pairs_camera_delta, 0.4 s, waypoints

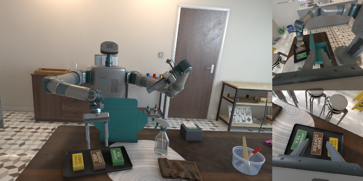R -197 283 939, 10 98 -17, -93 3 -37, 79. L 80 -1 1130, -83 55 10, -6 -26 97, 30. Base. Camera 617, 7 -97 -25

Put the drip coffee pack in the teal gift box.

R: position x=-1 y=+42 z=+1 rotation rx=+0.0 ry=-0.2 rz=+0.0 | L: position x=-1 y=+6 z=+2 rotation rx=+0.0 ry=+0.1 rz=+0.0 | base forward=+0 left=+0 turn_left=+0.0
